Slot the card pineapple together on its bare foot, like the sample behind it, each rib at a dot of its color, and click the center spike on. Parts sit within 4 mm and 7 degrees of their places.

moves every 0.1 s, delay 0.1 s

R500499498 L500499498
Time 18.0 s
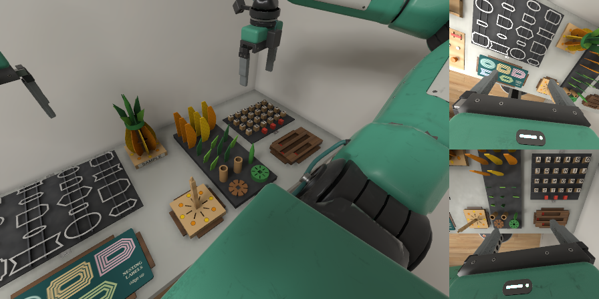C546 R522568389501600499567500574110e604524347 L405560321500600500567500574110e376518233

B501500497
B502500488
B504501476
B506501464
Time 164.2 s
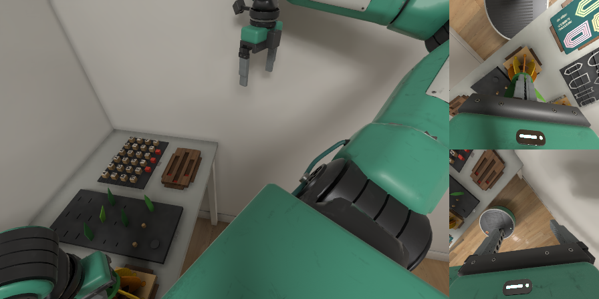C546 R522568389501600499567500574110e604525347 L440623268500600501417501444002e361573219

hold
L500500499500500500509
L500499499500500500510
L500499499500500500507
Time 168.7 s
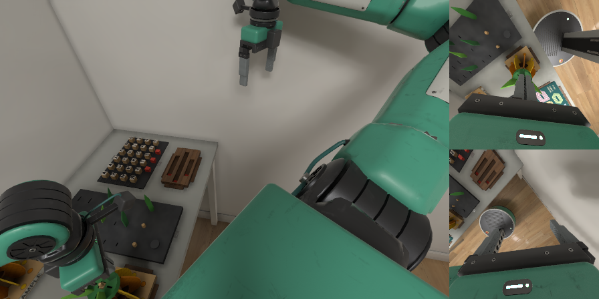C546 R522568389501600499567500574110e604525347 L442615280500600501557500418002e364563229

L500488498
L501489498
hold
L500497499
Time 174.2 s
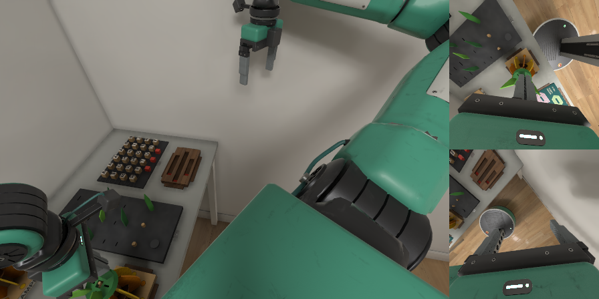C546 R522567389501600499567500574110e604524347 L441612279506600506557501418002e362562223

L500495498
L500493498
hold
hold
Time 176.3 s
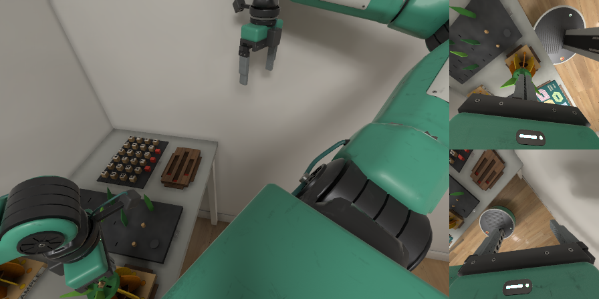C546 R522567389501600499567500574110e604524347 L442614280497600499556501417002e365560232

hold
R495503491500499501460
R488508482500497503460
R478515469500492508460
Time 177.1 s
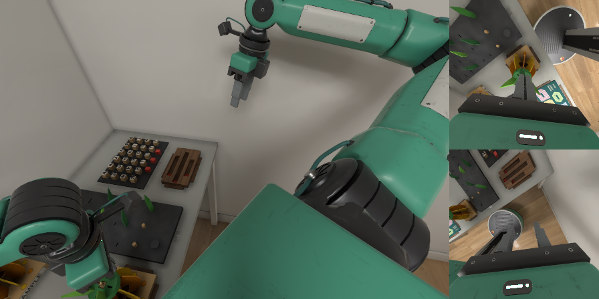C546 R507579369479598496547514587032e608537349 L443615280497600499556501417002e365561232

R461522447499474526500
R461521447499473528500
R462520447499472529500
R463520447499472528500
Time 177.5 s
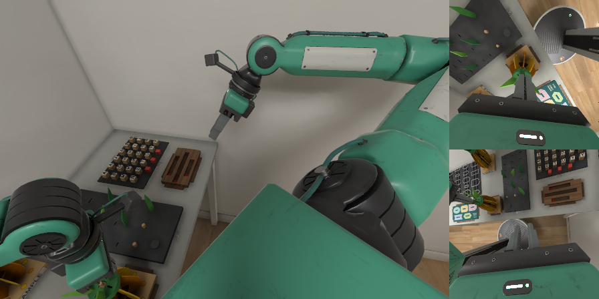C546 R490589347447582480502525597015e611542347 L442615280497600499556501417002e365561232

R463520447499473528500
R464520448499474527500
R465521448499475526500
R466522449499477524500
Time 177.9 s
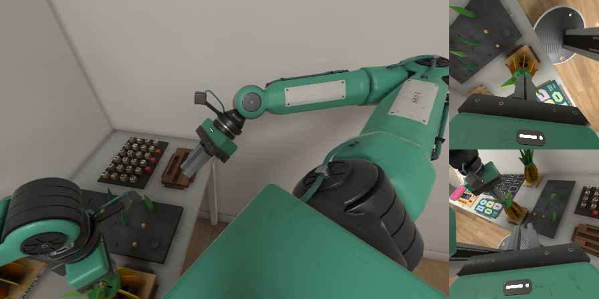C546 R474599324432556453454518587015e605555355 L442615280497600499556501417002e365561232

R467523450499480521500
R467524451500485516500
R467525452500489511500
R468525456500494506500
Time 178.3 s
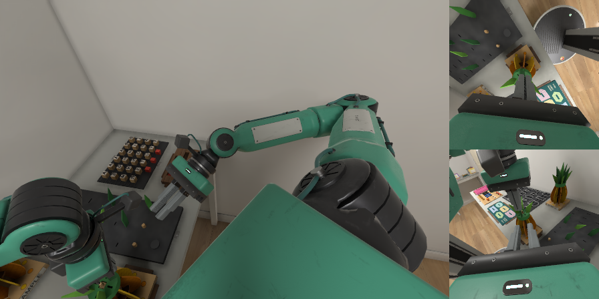C546 R460610302435536434429502571015e587583364 L443615280497600499556501417002e366561232

R470525461
R476521470e462528502
R482515479
R487511486
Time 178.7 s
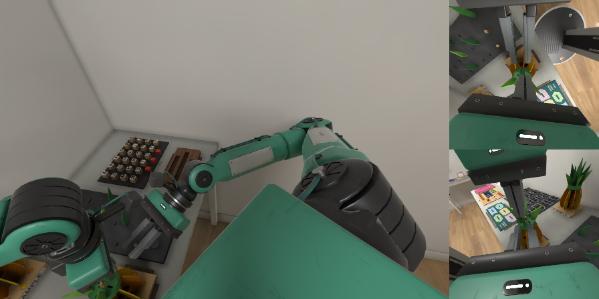C546 R449619288436534431427500568015e568603366 L443615280497600499556501417002e366561232

R491508490
R496504494
R499501497
hold
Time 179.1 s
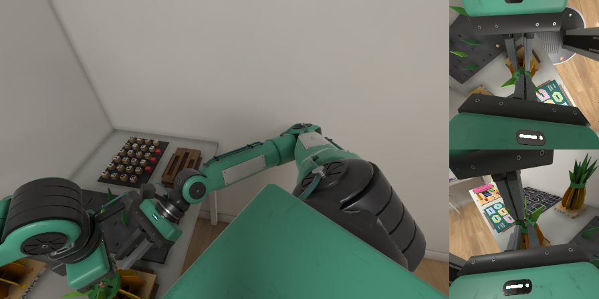C546 R445623284436534431427500568015e561608365 L443615280497600499556501417002e366561232

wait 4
R500498498
hold
hold
hold
R500500497
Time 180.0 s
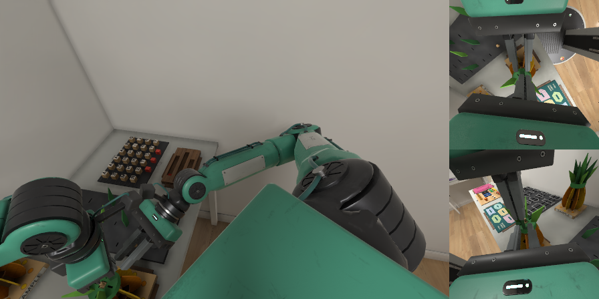C546 R444623283436534431427500568015e561608365 L443615280497600499556501417002e366561232

R500501495
R500502493
R500502493
R498502495
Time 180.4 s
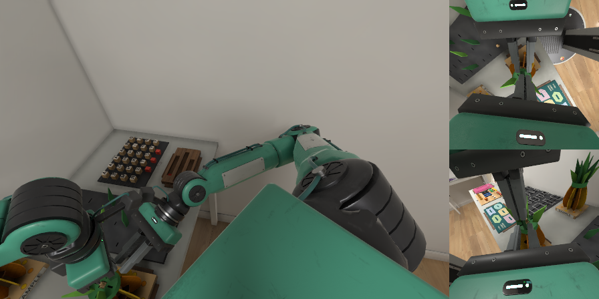C546 R444623282436534431427500568015e561609365 L443615280497600499556501417002e366561232

R497502495
R496502495
R496502495
R497502495
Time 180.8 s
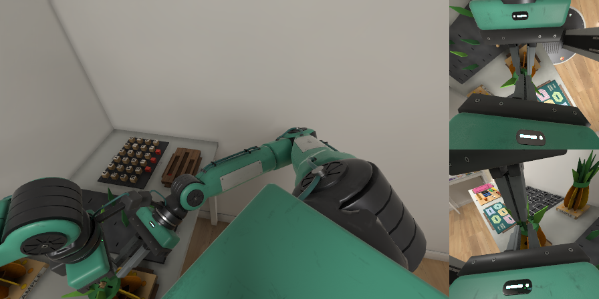C546 R443625280436534431427500568015e559611364 L443615280497600499556501417002e366561232

R497502495
R497502495
R497502496
R496502496
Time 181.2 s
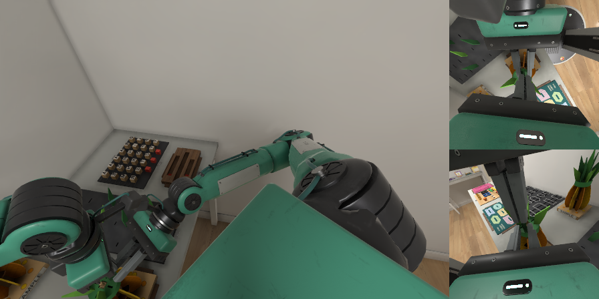C546 R442626278436534431427500568015e557613363 L443615280497600499556501417002e366561232

R496502495
R498503496
R500504497
R500505498
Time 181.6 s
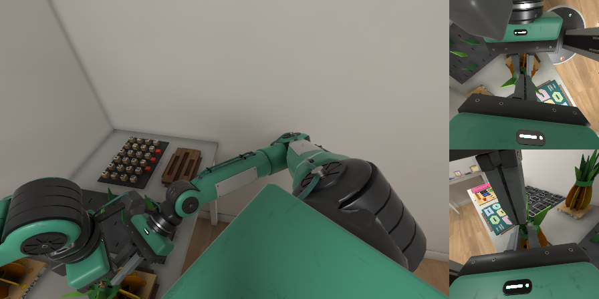C546 R440627277436534431427500568015e555615362 L443615280497600499556501417002e366561232

R500499499
hold
hold
hold
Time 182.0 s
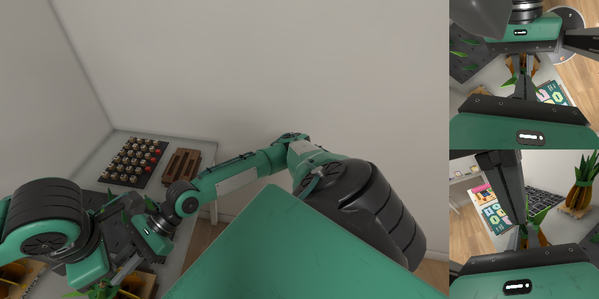C546 R440627277436534431427500568015e555615362 L443615280497600499556501417002e366561232

hold
hold
L500499499
L500497499
L500495499
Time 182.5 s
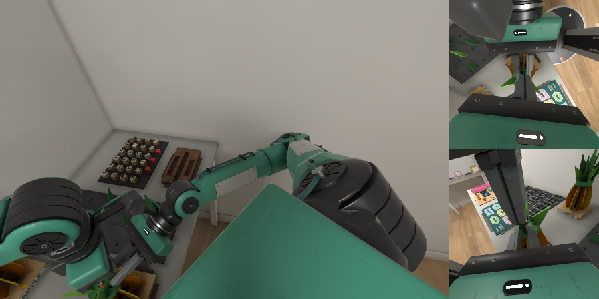C546 R440627277436534431427500568015e555615362 L443615280497600499556501417002e366561232

L500493498
L501492498
L501492499
L500492499
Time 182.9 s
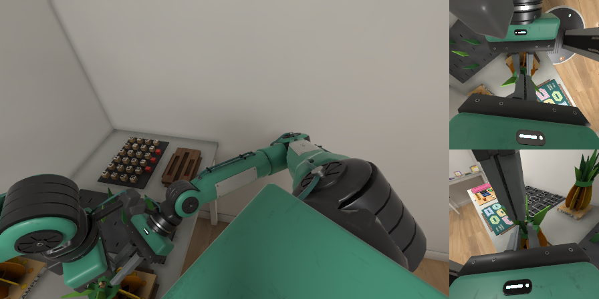C546 R440627277436534431427500568015e555615362 L443613280497600499556501417002e366559232

L500493499
L500495498
hold
hold
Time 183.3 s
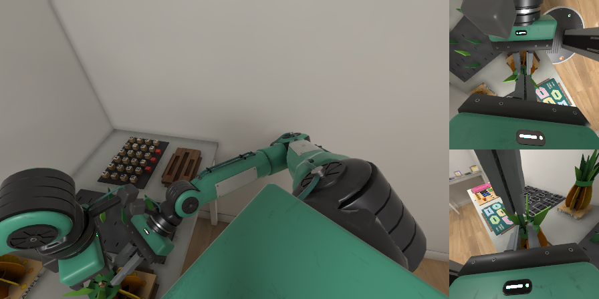C546 R440627277436534431427500568015e555615362 L443610280497600499556501417002e366558232

R505495503
R510491508
R517487516 L501499499
R524483524
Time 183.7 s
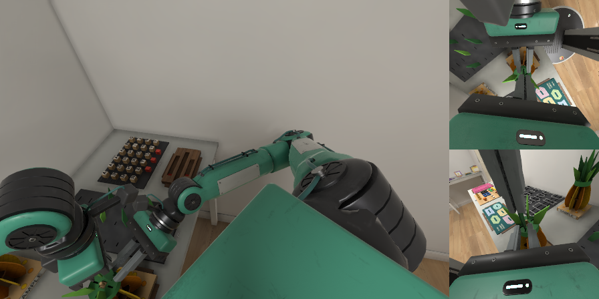C546 R442625279436534432427500568015e558612363 L443610280497600499556501417002e366558232

R532478533
R536474540500501499500
R536472544500505495500
R536473547500510490500 L500497498
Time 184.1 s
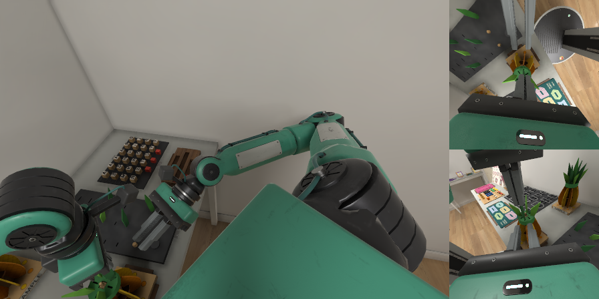C546 R455616294435535432428500569015e577595366 L443610280497600499556501417002e366558232

R535474548500515485500 L499489498500502500500
R532475545500517482500 L499482498500504500500
R520484527500512488500 L500486499
R506495509
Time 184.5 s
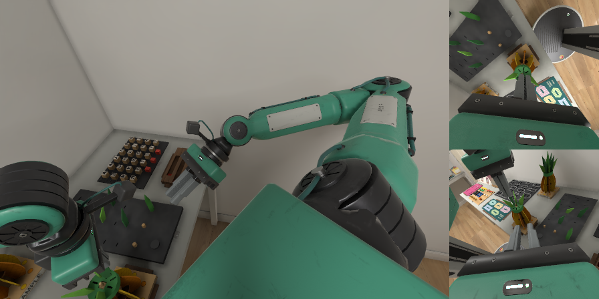C546 R470605316432549446445513582015e599566360 L443606280497600499554501416002e365555232

hold
R501498503500501498540 L499497499500503500500
R515489521501510489540 L499484497500520500500
R529480540501520479540e524450477 L499471495500538500500
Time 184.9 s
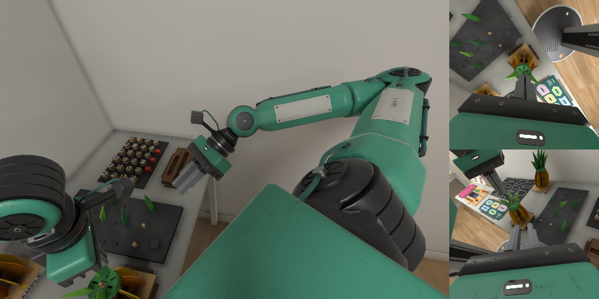C546 R472604319431552449449516585026e601562358 L443605280497600499552501415002e366555232

R537475549501526474540e523449472 L498468493500546500500
R538475551501527472540e516464477 L495472491500548500500
R537474554501528472523e509477485 L492477490500549500500e495486485
R537475553501528472500 L490484488500548500500e493483480
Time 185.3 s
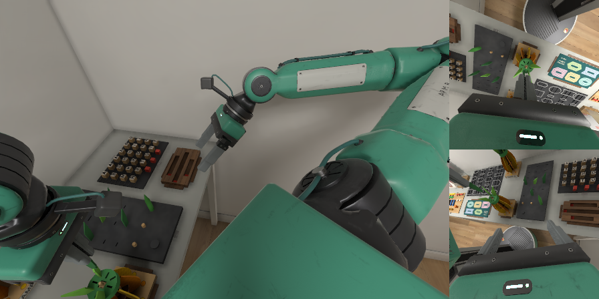C546 R486594340441576473490526596106e610542348 L441592278496600501490501400002e364550230

R539474553501527472500 L489494485500549500500e492497479
R540473552502526473500 L489504482500549500500
R540473550501524475500e487483507 L490514484500549500500
R539472550501522477500e487470502 L492520487500549500500
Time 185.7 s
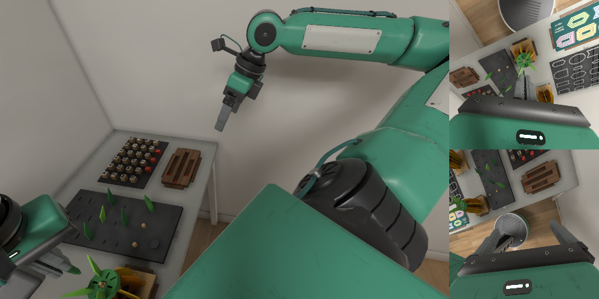C546 R501584360466594491532520592110e610535346 L437589273497600503432500426002e361549221

R537473546501518481500e486463497 L494525490500549500500
R532476540501514486500e486461493 L496528492500547500500
R524482529501508491500e490473494 L497530494500536500500
R515489517500503496500e495489498 L498529495501523500500
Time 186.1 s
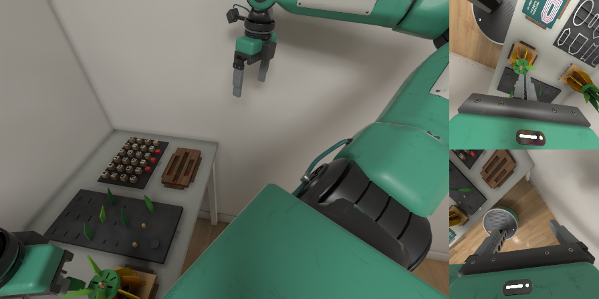C546 R518571383497600499564503576110e605520344 L434600268500600504400500499002e359561214

R508495508500501499500 L500522497501512500500
L501512498
L500505499
hold
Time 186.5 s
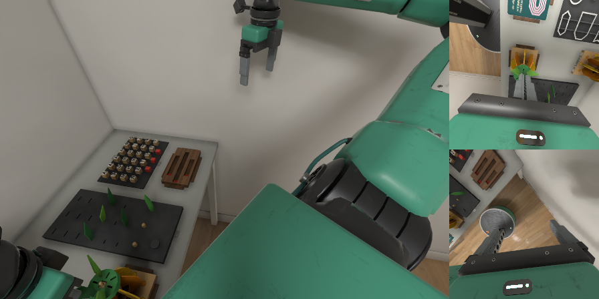C546 R522568389501600499567500574110e604518344 L433610268500600504402500521002e358568212

hold
hold
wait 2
L501501498
L501503498
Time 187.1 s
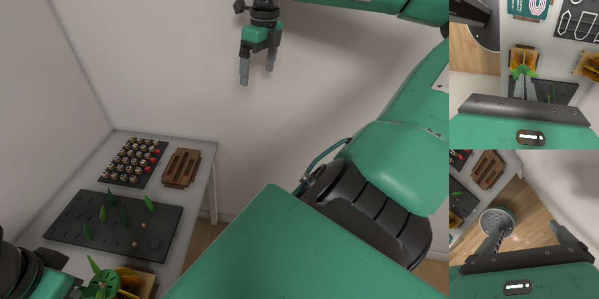C546 R522568389501600499567500574110e604518344 L433610268500600504402499521002e358568212

L501505499
L500505499
L500505498
L500505498
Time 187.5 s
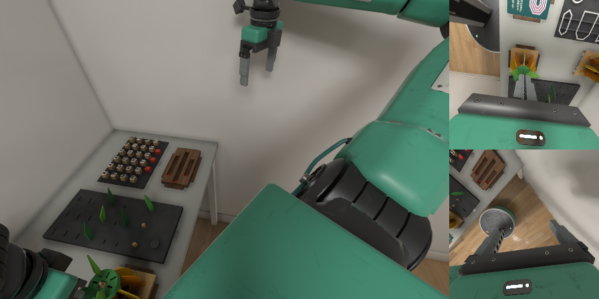C546 R522568389501600499567500574110e604518344 L433612268500600504402499521002e358570212

L500505498
L500505499
L500506499
hold
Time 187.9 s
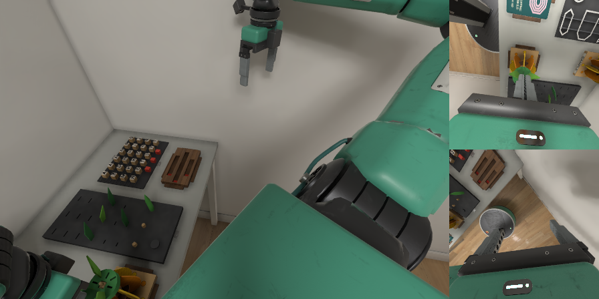C546 R522568389501600499567500574110e604518344 L433615268500600505402499521002e358571211

hold
hold
L501500498500500500509
L500500498500500500510
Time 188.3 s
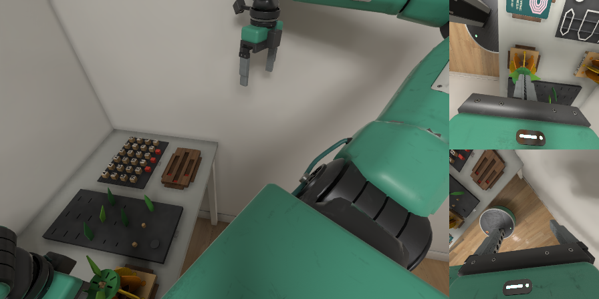C546 R522568389501600499567500574110e604518344 L433616268500600505402499521002e358572211

L500500498500500500507
L500499499
hold
hold
hold
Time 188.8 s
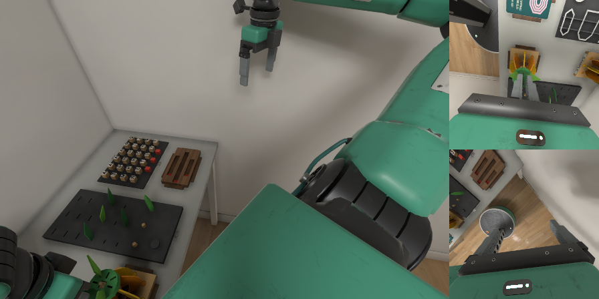C546 R522568389501600499567500574110e604518344 L433616268500600504402499521008e359572211

L500489498
L500477499
L499466502500499500500
L496460506500495500500
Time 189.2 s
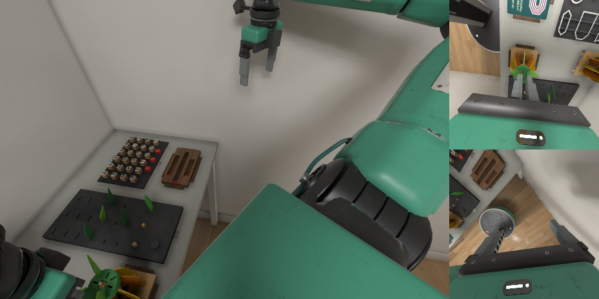C546 R522568389501600499567500574110e604518344 L433609268500600504402499521008e358569212

L489467520500481500500
L482480532499467500500
L478494538499458500500
L478507538499453500505e504498514
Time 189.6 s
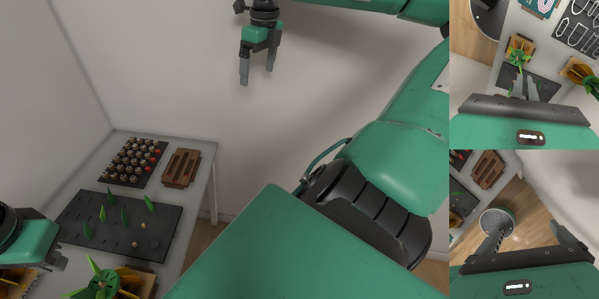C546 R522568389501600499567500574110e603518344 L429597277499600504400500494008e359560216

L480514535499451500500e505501514
R500499498 L482517532500451500500e505504513
L484518528500452501500
L485520527500451501500
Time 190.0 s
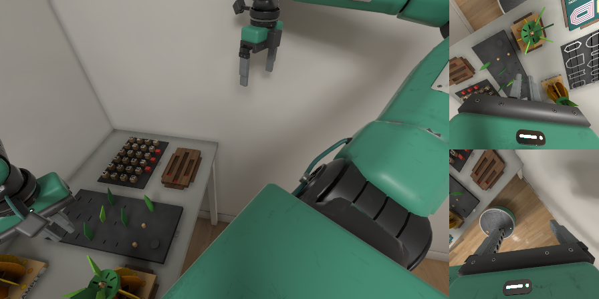C546 R522568389501600499567500574110e604518344 L420602292499600501429500429013e361560221

L486521526501451500500
L486521525501451500500
L486522525500451500500
L487523525501452500500
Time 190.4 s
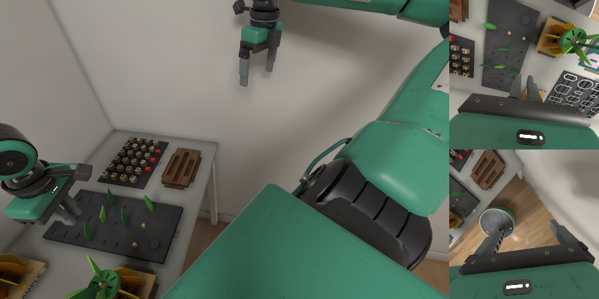C546 R522569389501600499567500574110e604518344 L413613306499600499506500400013e363566227

L486525525501451500500e507513512
L486528525501451500500e508513513
L486531525501452500500
L486535526501453500500
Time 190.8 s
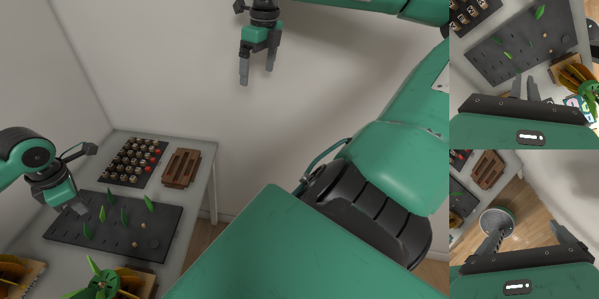C546 R522568389501600499567500574110e604518343 L406624318500600500572500430013e367571233

L486541525501458500500
L488543521501466500500
L493534513501481500500
L497522505501494501500
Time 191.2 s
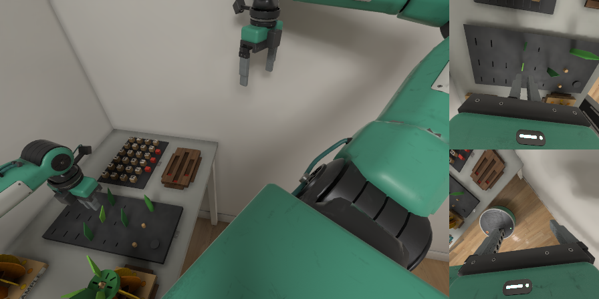C546 R522568388501600499567500574110e604518343 L400642328501600500598499480013e372582238

L500510500
L500502498501500500500
hold
hold
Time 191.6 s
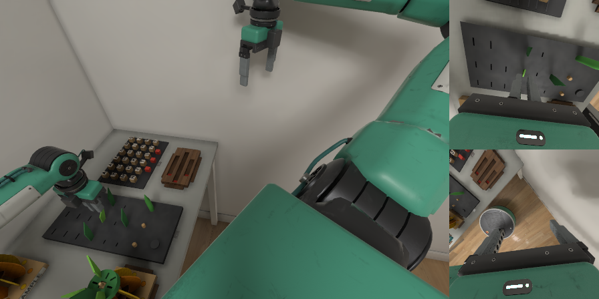C546 R522568388501600499567500574110e604518343 L400646329500600501598500483013e373585239

L501507499
L501514500
L500518499e504506503
L500518498
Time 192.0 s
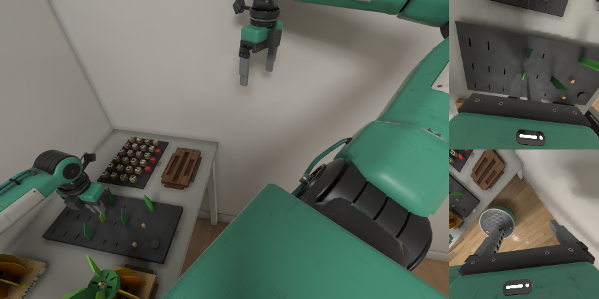C546 R522568389501600499567500574110e604518343 L400651329500600501598500483013e374587239

L500514499
L500507499
L500502499
hold
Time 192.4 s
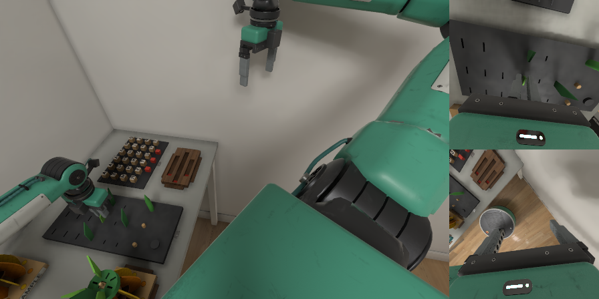C546 R522568388501600499567500574110e604518343 L400656329500600501598500482013e375589239

hold
L501499498500500500487
hold
hold
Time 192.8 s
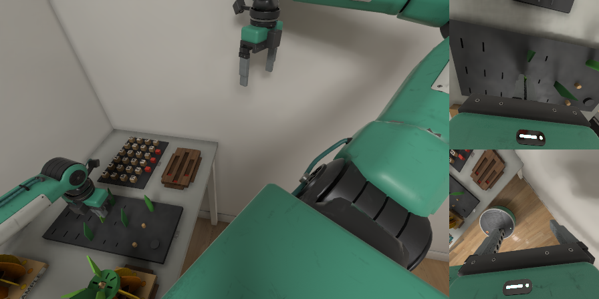C546 R522568388501600499567500574110e604518343 L400656329500600501598500483002e375590239

hold
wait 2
L500490499
L501478498
L502463496500502500500
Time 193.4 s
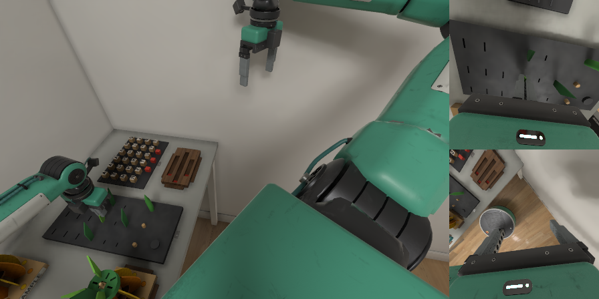C546 R522568388501600499567500574110e604518343 L400654329500600501598500483002e375589239

L505451493500505500500
L511444485500511500500e490473496
L518443478500516500500e488471491
L524448469500519500500e489474490
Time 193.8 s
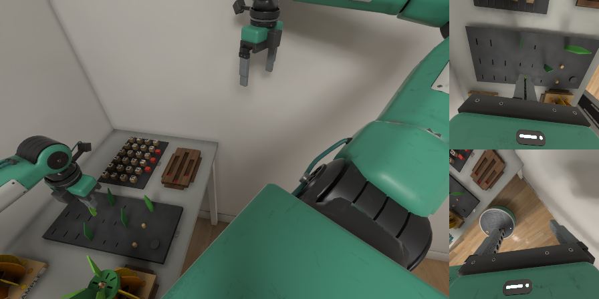C546 R522568388501600499567500574110e604518343 L404632325500600501596501471002e371580238

L530455463499522499500e491480490
L534463458499523499500e492485489
L538470455500524499500e493488489
L540478452500523500500e495490492
